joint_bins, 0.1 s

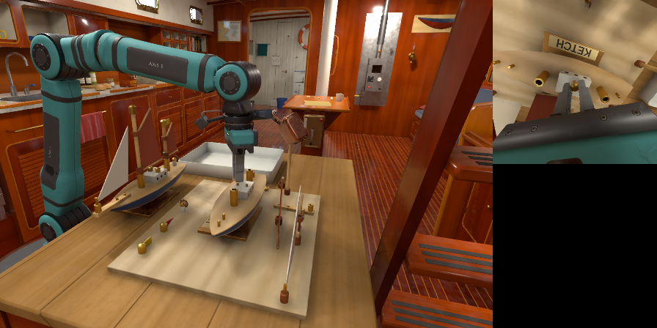R joints 11 9 90 0 81 -37, 741 -136 951, 0 0 -100, -42 91 0, 15. Base. Camera 886 -779 1224, -18 92 -35, 98 20 2

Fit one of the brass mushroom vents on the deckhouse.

128 128 129 128 127 128 24 128 128 128
